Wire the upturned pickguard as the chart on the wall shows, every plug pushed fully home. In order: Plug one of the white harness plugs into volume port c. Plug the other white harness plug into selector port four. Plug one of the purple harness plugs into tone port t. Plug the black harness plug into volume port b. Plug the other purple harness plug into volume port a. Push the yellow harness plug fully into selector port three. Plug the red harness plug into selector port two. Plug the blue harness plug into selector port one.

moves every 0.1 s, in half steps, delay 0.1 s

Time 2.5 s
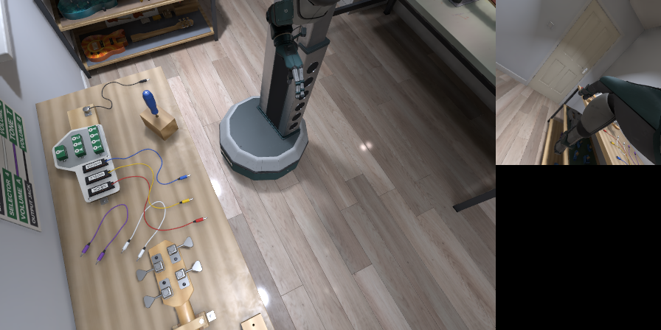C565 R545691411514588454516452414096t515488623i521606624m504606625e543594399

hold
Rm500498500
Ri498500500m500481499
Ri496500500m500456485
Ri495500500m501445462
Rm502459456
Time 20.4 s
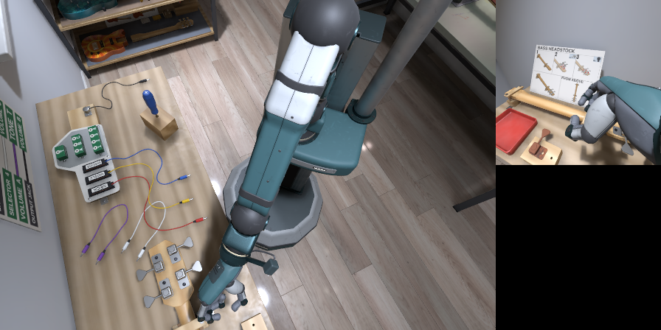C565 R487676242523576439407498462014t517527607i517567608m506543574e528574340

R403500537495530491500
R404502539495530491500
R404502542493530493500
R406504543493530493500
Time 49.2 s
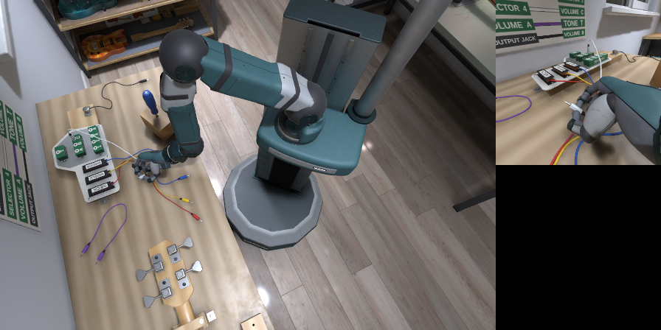C565 R416731342458571443419500559000t519535605i520552608m507544563e471608358

R496482501t501517490i503481485
R493470504501500501500t502517491i503484487
R488466508507498502500t502517491
R487474510510496502500
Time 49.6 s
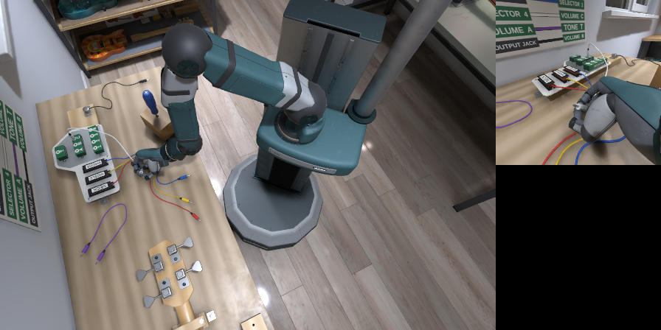C565 R414725343458572445419498559000t518538605i520548607m507545563e474603359

R493488504t502518490i504483486
hold
R500500500i503486487
Rt502515491i503488489
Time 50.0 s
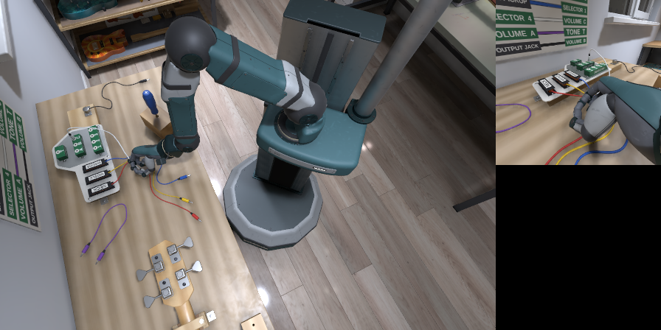C565 R413724344458573446418496558000t518539605i520548607m507545563e475602360

Rt502515491i503487489
Rt503517489i504485487
Rt502514491i503488490m500501498
Rt501509494i502492493m500501497
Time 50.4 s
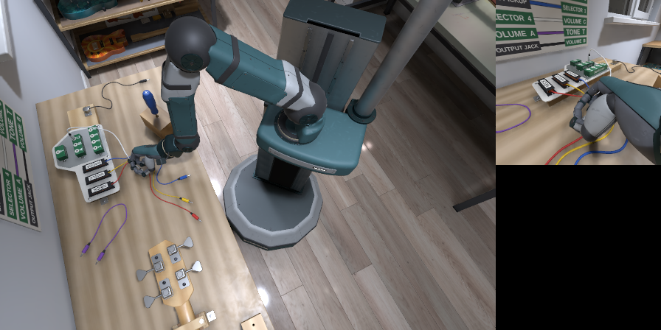C565 R413724344458573446418496558000t518540605i520549607m507545563e475602360

Rt501505497i502496496
Rt500500499i501500499m500501498
Rt500497500i499502500m500500501
Ri497503500m500499504
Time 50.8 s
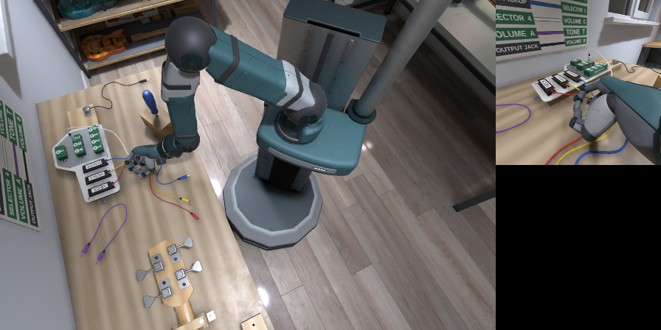C565 R413724344458573446418496558000t518538605i521550607m507546560e475602360

Ri499501500m500498505
Rt501505498i501495497m500498505
R500500500501498499500t501508497i501493496m500499504
R499502501509494495500t500501499i499501499m500499504
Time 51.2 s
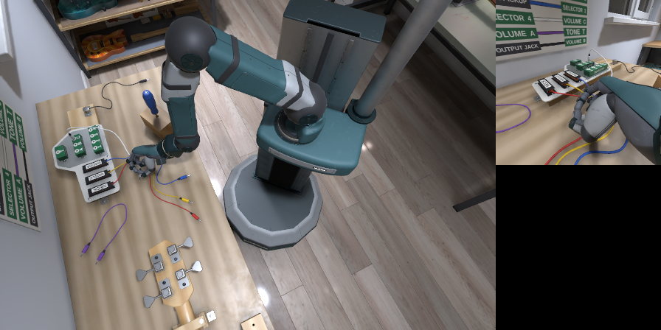C565 R413724344459574446418496557000t518539604i522549606m507544566e475602360

R498502504516490490500t499489502i496515502m500500506
R498502504520488486500t499484503i495519502m500500506
R498502504520486483500t499487502i496518501m500500505
R498504504520484483500t499492501i498509500
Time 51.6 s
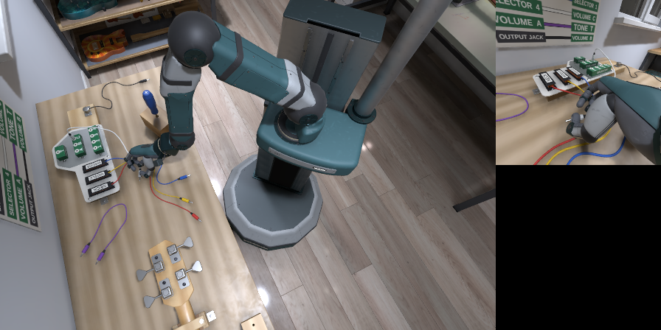C565 R413725345471584454413497549014t517526606i518567608m507543573e477599360

R498504504519484485500t500497500
R497502503516486488500t500499500
R497502503512490492500
R499500501506494494500t500501500i500499500
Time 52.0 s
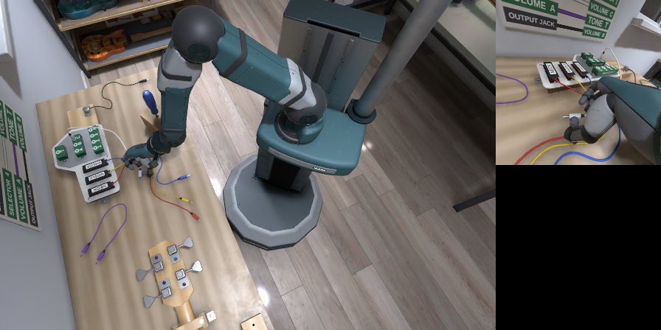C565 R413726346483591462408499540018t517523607i517570608m507543574e479597360

hold
hold
Rt500501500
R500504503
R500508503
